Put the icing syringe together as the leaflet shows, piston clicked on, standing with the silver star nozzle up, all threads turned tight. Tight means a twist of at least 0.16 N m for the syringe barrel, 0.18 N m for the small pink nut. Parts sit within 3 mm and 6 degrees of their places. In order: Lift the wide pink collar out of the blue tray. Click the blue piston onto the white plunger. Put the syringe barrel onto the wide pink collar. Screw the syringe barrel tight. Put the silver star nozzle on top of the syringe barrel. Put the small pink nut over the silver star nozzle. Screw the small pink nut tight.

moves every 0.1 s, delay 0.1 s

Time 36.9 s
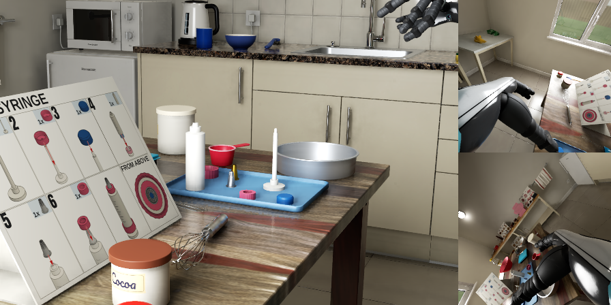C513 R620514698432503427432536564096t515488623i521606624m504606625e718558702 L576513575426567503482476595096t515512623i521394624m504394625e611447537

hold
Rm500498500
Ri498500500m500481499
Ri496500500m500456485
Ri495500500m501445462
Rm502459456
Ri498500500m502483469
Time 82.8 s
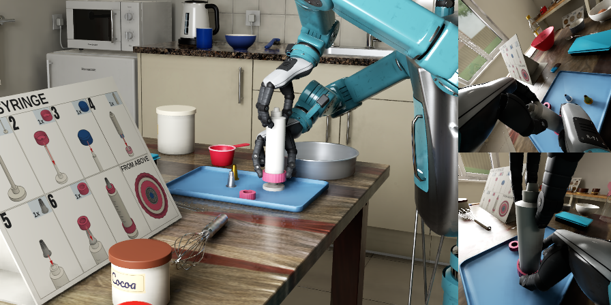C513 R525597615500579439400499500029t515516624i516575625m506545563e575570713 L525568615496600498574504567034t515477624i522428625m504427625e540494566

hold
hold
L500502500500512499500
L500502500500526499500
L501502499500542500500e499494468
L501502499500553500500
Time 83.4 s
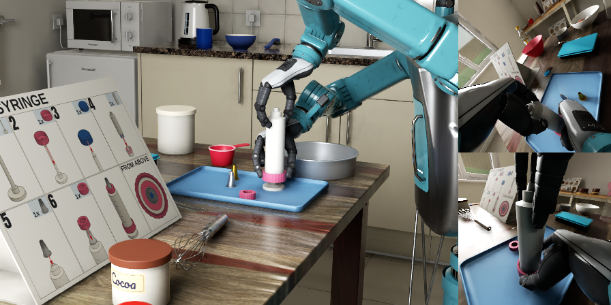C513 R525597615500579439400499499029t515516624i516575625m506545563e575570713 L525568615497600499588503547034t516477624i521428625m504428625e540494562

L501502499500560499500e499502442
L501502499500561499500
Rt501528494i503473492 L501502498500561500500e504514436
L501502498500559500500
L501502498500551500500t500485497e508512457
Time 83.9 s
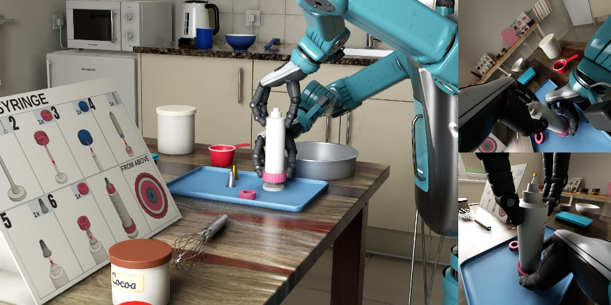C513 R525597615500579439400499500029t516516624i517575625m506545563e575570713 L526568614498600501580503440034t516477624i521428625m504428625e540497529

L500503498501542499500e508506473
L500502499501538499500
L499502499501536500500
L498502499501535500500e491533489
L499502499500535500500
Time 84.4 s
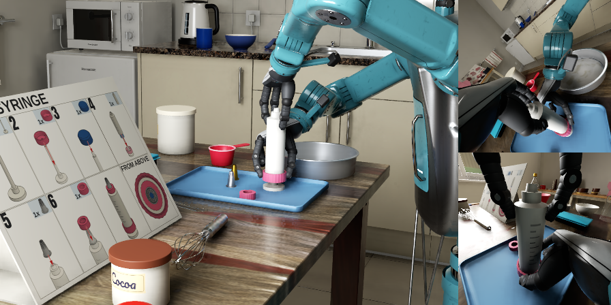C513 R525597615500579439400499500030t516516624i517575625m506545563e575570713 L526568614499600503524503403034t516477624i521428625m504428625e541504519

L499502499500536499500
L498502499500542499500
L498502499500548500500
L498502500500553500500e482525534
L498502500500558500500t499485497i499511498
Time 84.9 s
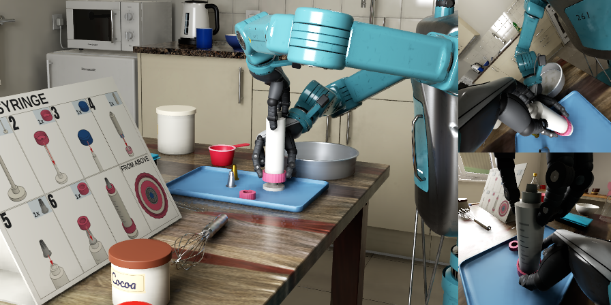C513 R525597615500579439400499500030t516516624i517575625m506545563e575570713 L525568613501600502449502414034t516477624i521428625m504428625e533520526

L498503500499561499500e485512556
L498503500499561499500
L499502501499554500500
L499502501500542500500t500486497i500510498e498501543
L499502501499527500500t500493499i500505499m500502500
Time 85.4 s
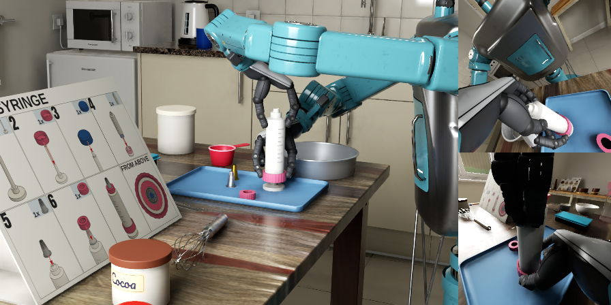C513 R525597615500579439400499500030t516515624i517575625m506545563e575570713 L525569613503600500400503492034t515477624i521428625m504427625e529524553

L499502500t501500500i500499500m500499500
Lt500501500
Lt500502500i500499500m500498500
Lt500502500i500498500m500498500
Lt500503500i500497500m500497500
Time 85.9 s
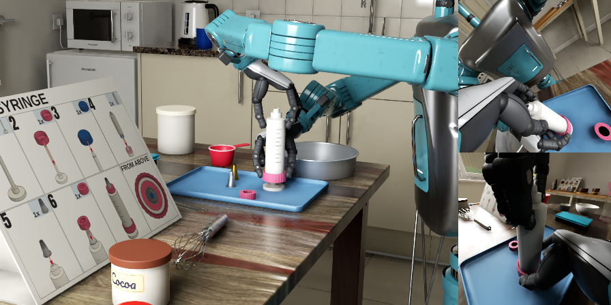C513 R525597615500579439400499500030t516515624i517575625m506545563e575570713 L525569613503600499400503502039t515479624i522426625m504425625e529524556

L500500500500493500500t500507500i500493500m500494500
L500500500500481500500i500495500
L500500500500465501500m500497500e500497468
L500500500499451502500t500502500
L500499500499442502500e508491444
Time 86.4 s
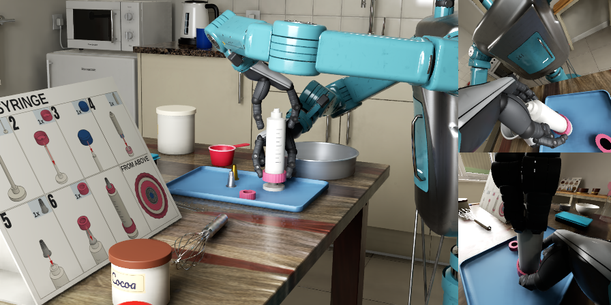C513 R525597615500579439400499499030t516515624i517575625m506545563e575570713 L525569613501600498409500458051t515486624i522420625m504419625e529523544

L500499500500439501500
L500499500501441501500e516482451
L500499500501444501500
Rt502528494 L501499501501449501500e519465473
L501499501502456501500
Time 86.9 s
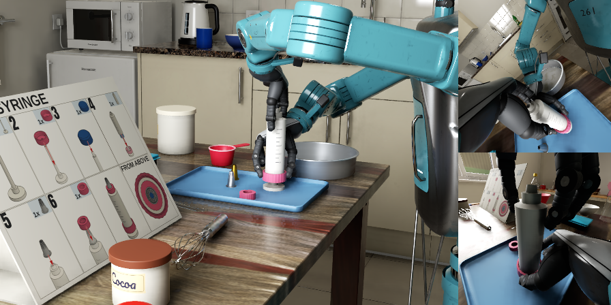C513 R525597615500579439400499499030t516515624i517575625m506545563e575570713 L525569613500600498479498402052t515486624i522420625m504419625e535516524

L501499500501462501500e516460497
L500500500501464500500
L500500500501464500500e510471509
L501500500500464500500e501491506
L500500500500464500500e492509507
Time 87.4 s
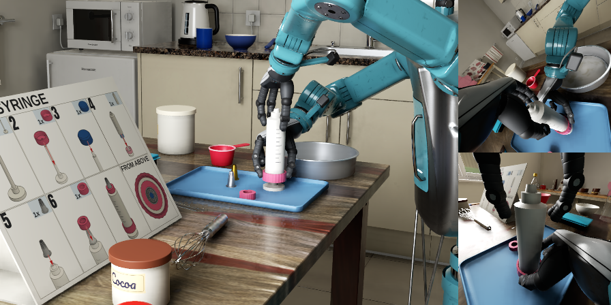C513 R525597615500579439400499499030t517515624i517575625m506545563e575570713 L525569614500600499551499414052t515486624i522420625m504419625e542498524

L499500501500459500500e486516516
L499499501500449500500
L500500501501442501500
L500500501500439501500e494485558
L500500500500439500500
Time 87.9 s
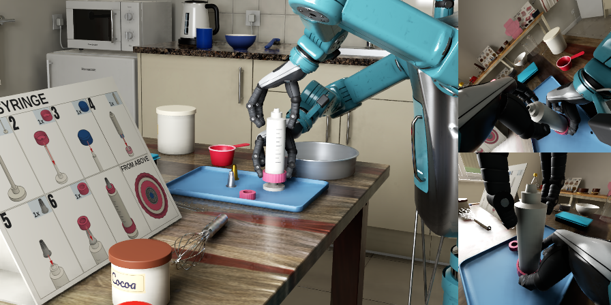C513 R525597615500579439400499499030t517515624i517575625m506545563e575570713 L525569614500600500597500476052t515486624i522420625m504419625e537500535

L500500500499439500500e501493559
L500501500499445500500t500494500i500506500m500506500e505494551
L500500500499457500500t500488500i500511500m500511500
L501500500499472500500t500488500i500512500m500512500
L501501500499487500500t500497500i499502500m500501500
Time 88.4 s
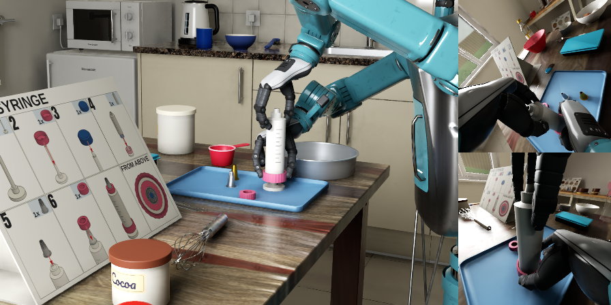C513 R525597615500579439400499499030t517515624i517575625m506545563e575570713 L525568614500600500578500562037t515480625i522427626m504427625e538496561

L500501500t501494498i499503499m500499499
L500501500500500500500t502487497i499506498m501501498
Lt502486497i500509498m501504499
Rt501529493i501473492 L500500500500502500500t502485497i500511498m500506499
L500500500500512500500
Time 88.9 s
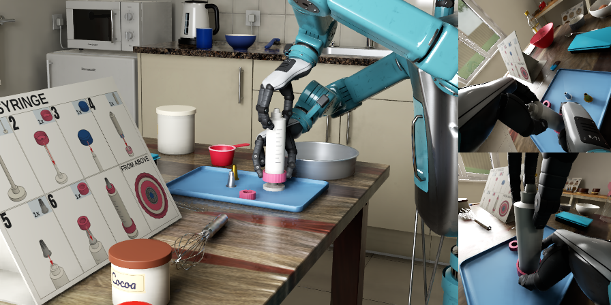C513 R525597615500579439400499499030t517515624i517575625m506545563e575570713 L525569614500600500574501567035t515478624i522428625m504427625e538497564

L500500500500525500500e500495483
L500500500500541500500
Rt500528494i503474493 L500501500500553499500e498499454
L500501499500559499500
Rt500527494i503475493 L500501499500561500500e502508438
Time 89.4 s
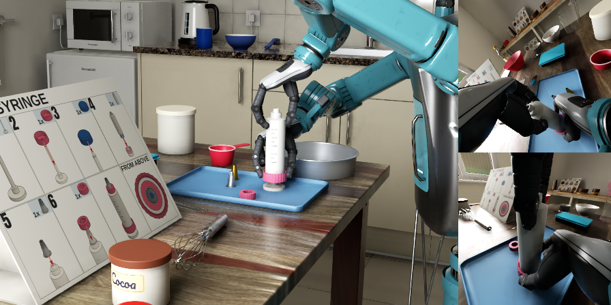C513 R525597615500579439400499499030t517515625i514575625m506545563e575570713 L525569614500600499600500509034t516478624i522428625m504428625e538495552

Rt500526495i504476494 L501501499500560500500
Rt500525495i504477494 L501500499500558499500e507516446
Rt499524495 L500501500500552499500e508511460
Rt499526494 L499500500501545499500
Rt499528494i503475494 L499500500501541499500
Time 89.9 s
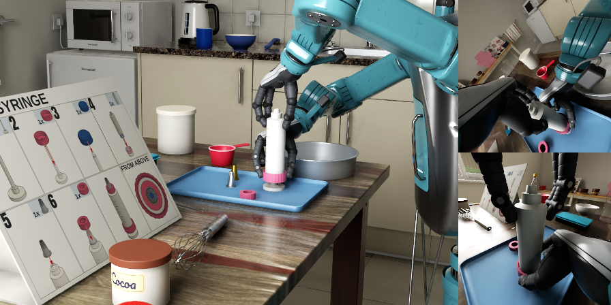C513 R525597615500579439400499500030t517515624i515575625m506545563e575570713 L526569614499600499556499417034t516478624i522428625m504428625e540502523

Rt499529494i503474493 L499501499501539499500
Rt499530493i503473492 L499500500500539500500e494520495
L499500500500539500500e492521501
Rt499528494 L499500500500542500500t500485497
L500500500500547500500
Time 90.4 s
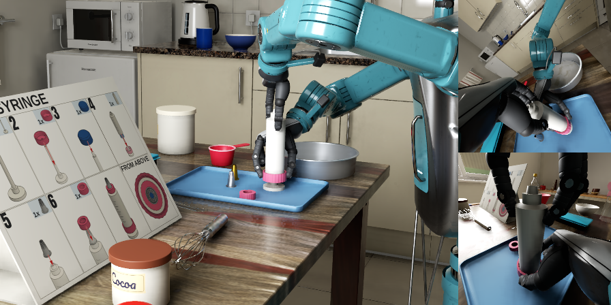C513 R525597615500579439400499500030t517515625i515575625m506545563e575571713 L525569614500600499497499400034t516478624i522428625m504428625e538510520

Ri503474493 L500501500500551500500
L499501500500556500500e483518541
L499501500500560500500
Rt499527494i504475493 L499501500499561501500
L500500500499557501500e493503554
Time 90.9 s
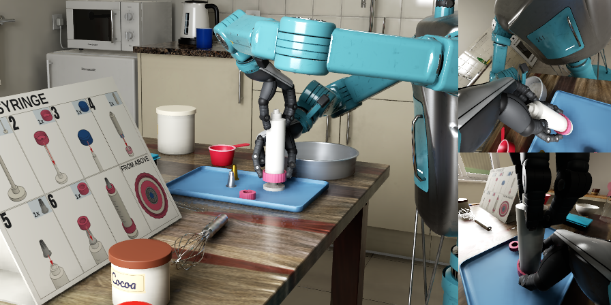C513 R525597615500579439400499500030t516515625i514575625m506545563e575570713 L525569613500600501411500455034t515478624i522428625m504428625e529523541

Rt498526495i504476494 L500500500499546501500
Rt498527494i503475493 L499500500499531501500t500491498i499506498m501503499
Rt498528494i503474493 L499500500499516501500t500498500i500501500m500501500
Lt500501500i500499500m500499500
Lt500501500i500498500m500498500
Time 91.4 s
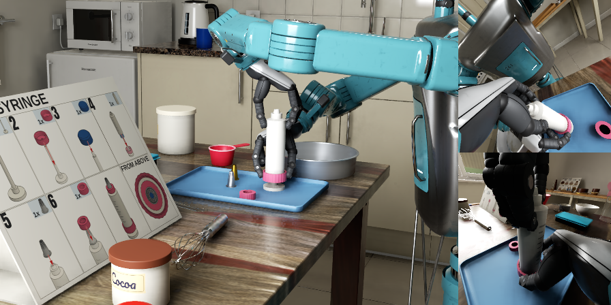C513 R525597615500579439400499500030t516515625i515575625m506545563e575570713 L525569614500600500400500503037t516479625i522427626m504428625e529524555

Lt500502500i500498500m500498500
Lt500502500i500498500m500497500
L500501500500495500500t500507500i500494500m500493500
L500501500500484500500m500494500e500498486
L499500500500470500500
L499499500500455500500e503496458
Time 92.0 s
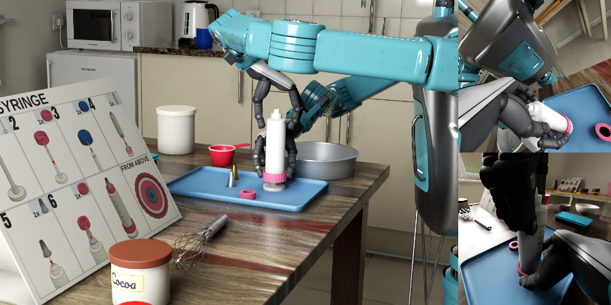C513 R525597615500579439400499499030t515515625i515575625m506545563e575570713 L525569614500600500401499487050t516486624i522421625m504420625e529523549

L500500500500444500500
L500500499500440500500e512490444
L500500499501440500500
L500499500501443500500e518478458
L500500501502447500500
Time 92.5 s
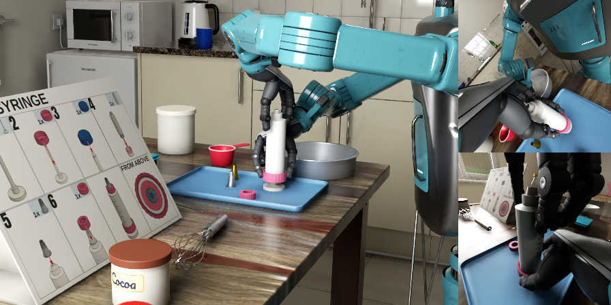C513 R525597615500579439400499499030t515515624i515575625m506545563e575570713 L525569613499600498456498410052t515487624i522420625m504419625e535517525

L500499501502454500500e517462483
L501500500501460500500
L500499500501462500500
L501500500501463500500
L501500500500464500500e502488509
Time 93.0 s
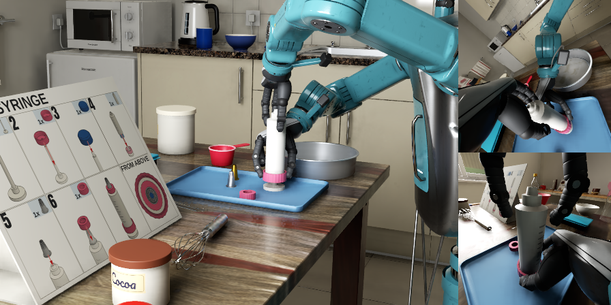C513 R525597615500579439400499499030t515515624i515575625m506545563e575570713 L525569614499600499525499403052t515487624i522420625m504419625e541501522

L500500500500463500500e492510507
L499501501501458500500e485519512
L499500501501449500500
L499499501500442500500
L499500501500440500500e494486559
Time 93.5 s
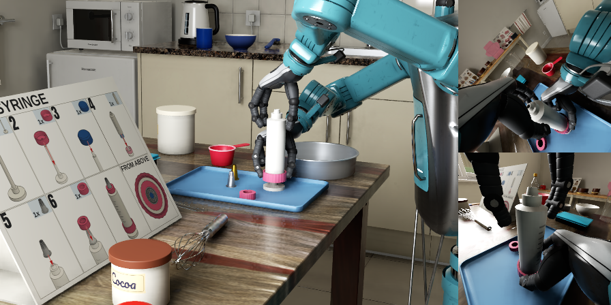C513 R525597615500579439400499499030t515515624i515575625m506545563e575570713 L525569613500600500583500445052t516487624i522420625m504419625e538502529

L499500500500439501500
L500500500499439501500e501492561
L501500500499444500500t500493500i500505500m500505500e505492552
L501500500499455500500t500488500i500511500m500511500
L500500500499470500500t500488500i500512500m500512500
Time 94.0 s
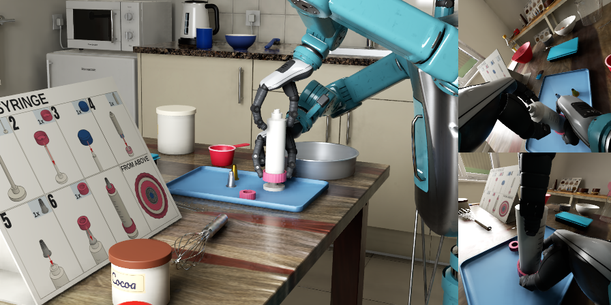C513 R525597615500579439400499499030t515515624i515575625m506545563e575570713 L525569614499600500585500552046t516484625i522422625m504422625e538496561

Lt500498500i499501500m501500500
L500501500500496500500t501494498i499501499m500497499
L500501500t502487497i499505498m500499499
Lt502486497i500508498m500502499
Lt502485497i500511498m500505499
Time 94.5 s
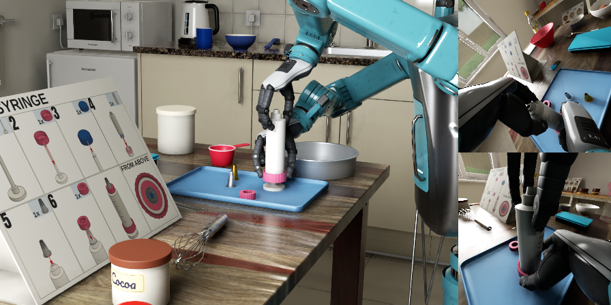C513 R525597615500579439400499499030t515515624i515575625m506545563e575570713 L525569614499600500574501567036t514478624i521427625m504426625e538497563

hold
L499500500500506500500i499511498
L499500500500517500500t503485497
L499500499500532499500
L499500499500546499500e499496462
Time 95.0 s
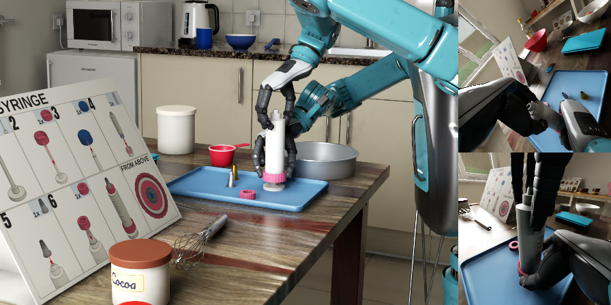C513 R525597615500579439400499499030t515515624i515575625m506545563e575570713 L525569614500600500588500548034t516478624i521427625m504429624e537497559

L499500499500556500500
L500501500500560500500e501504442
L499501500500561500500
L499500500500560500500
L499500499500556500500t500485497e509513452
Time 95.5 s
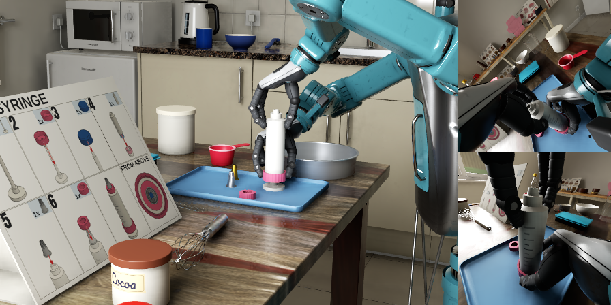C513 R525597615500579439400499500030t515515624i515575625m506545563e575570713 L525569614500600499586500450034t516478624i521427625m504429624e538501531

L499500500501549499500e509508467
L499500501501544499500
L499500500501541499500
L499500500501539500500e497517491
L499500501500538500500
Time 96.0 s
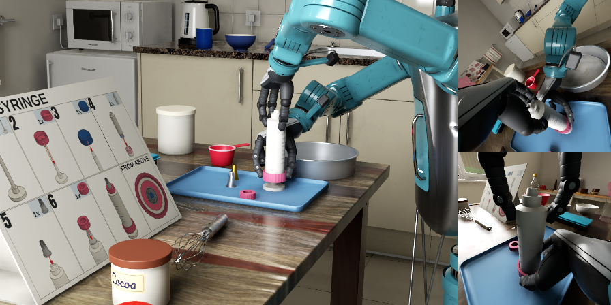C513 R525597615500579439400499500030t515515624i515575625m506545563e575570713 L525569614500600500525500403034t516477624i521427625m504429624e540507520

L499500501500539500500e490523505
L499501500500545500500t499485497i500511498
L499501500500551500500
L499501500500556500500e483524535
L500501501499559500500
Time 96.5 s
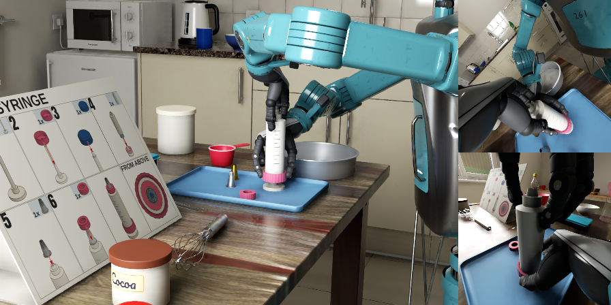C513 R525597615500579439400499500030t515515624i515575625m506545563e575570713 L525569614500600500446500416034t515477624i521427625m504428625e533520528

L500501501499561500500
L500501501499560500500e491506558
L500501500499551500500
L500500500499539501500t500488497i500510498
L500500500499523501500t500495499i500504499m500501500
